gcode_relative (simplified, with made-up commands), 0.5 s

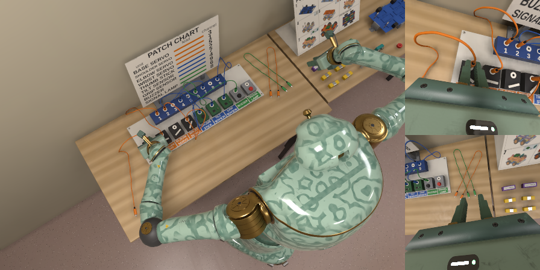R 416 -399 251, 49 4 -87, 7 -100 -1, 26. L 555 342 83, 65 -1 -76, -1 -100 0, 10. Base. Camera 35 424 1412, 29 -21 -93, -55 -83 1

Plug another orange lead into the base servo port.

T2 G91 G1 X0.2 Y0.2 Z-0.7 A0.0 B0.0 C0.0 S0.0
